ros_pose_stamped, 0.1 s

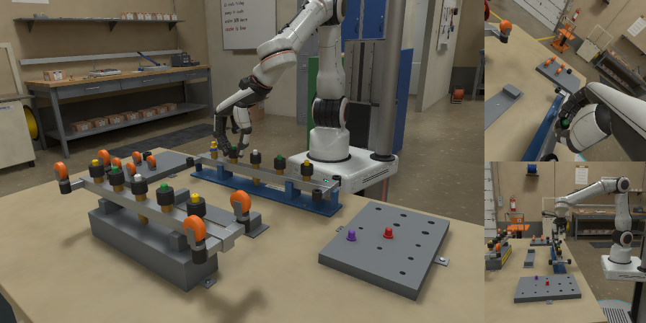R 540 44 106, 1 0 -100, 23 -97 0, 22, tips 23 46 176, 34 90 178, 9 89 177, -15 61 80, -31 59 72. Base. Camera 1085 815 402, -56 -76 -33, -79 61 -5
pose: {position: {x: 0.5401, y: 0.0436, z: 0.1057}, orientation: {x: -0.993, y: -0.117, z: -0.007, w: 0.000}}
gripper: {position: 0.0225}
thumb: {thumb_x: 0.0229, thumb_y: 0.0459, thumb_z: 0.1762}
index: {index_x: 0.0336, index_y: 0.0902, index_z: 0.1775}
middle: {middle_x: 0.0090, middle_y: 0.0891, middle_z: 0.1771}
ring: {ring_x: -0.0147, ring_y: 0.0614, ring_z: 0.0796}
little: {little_x: -0.0312, little_y: 0.0595, little_z: 0.0723}
base: {forward: 0.0000, left: 0.0000, turn_left: 0.000}

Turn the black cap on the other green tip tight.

pose: {position: {x: 0.5417, y: 0.0435, z: 0.1058}, orientation: {x: -0.994, y: 0.107, z: 0.003, w: -0.001}}
gripper: {position: 0.0074}
thumb: {thumb_x: 0.0245, thumb_y: 0.0605, thumb_z: 0.1719}
index: {index_x: 0.0323, index_y: 0.0830, index_z: 0.1755}
middle: {middle_x: 0.0087, middle_y: 0.0826, middle_z: 0.1742}
ring: {ring_x: -0.0146, ring_y: 0.0611, ring_z: 0.0796}
little: {little_x: -0.0303, little_y: 0.0590, little_z: 0.0729}
base: {forward: -0.0001, left: -0.0002, turn_left: 0.000}
